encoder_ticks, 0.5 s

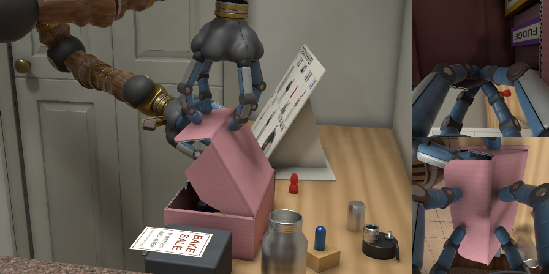R joints 18 64 -72 80 65 -104 102, 724 -18 220, -10 0 -99, 68 -73 -7, 82, tips 0 -51 179, 50 0 179, 0 50 179, -50 0 178. L joints 78 32 -116 106 -18 -24 98, 731 74 126, 87 -41 -28, -48 -60 -64, 11, tips 0 15 178, 14 1 178, -2 -16 178, -16 -2 177. Torso joints 454. Base. Camera 934 -1014 494, -22 93 -30, 97 23 0
2256,2775,1226,2954,2792,866,3211,82,0,-51,179,50,0,179,0,50,179,-50,0,178,2931,2417,725,3249,1840,1780,3158,11,0,15,178,14,1,178,-2,-16,178,-16,-2,177,454,0,0,2048

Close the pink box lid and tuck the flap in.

2258,2772,1224,2958,2789,868,3212,82,0,-51,179,51,0,179,0,50,179,-52,0,179,3003,2431,652,3294,1815,1773,3173,28,0,24,179,23,0,179,0,-23,179,-23,-1,179,454,0,0,2048
